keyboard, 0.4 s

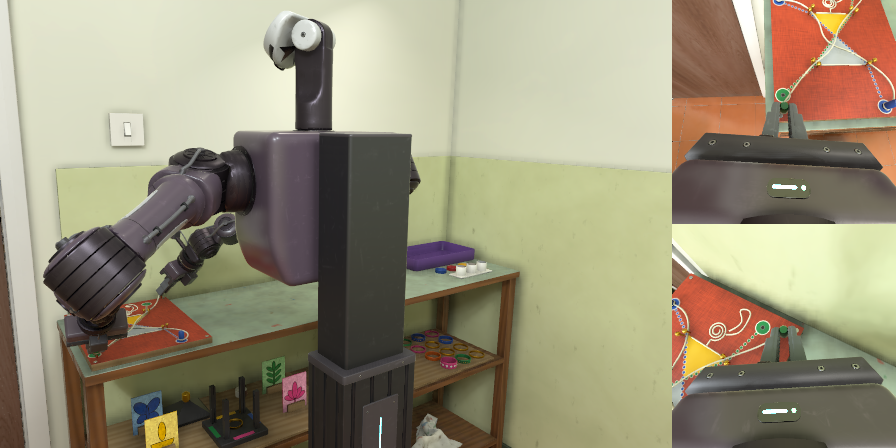R -485 472 1428, -65 71 26, 37 0 93, 12. L -502 474 1039, -34 72 61, 88 0 48, 12. Base. Camera 525, 0 19 98, 100 -2 0

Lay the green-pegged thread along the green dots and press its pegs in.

R> a29 f2 s16 x12 L> a22 f1 w10 i1 x12
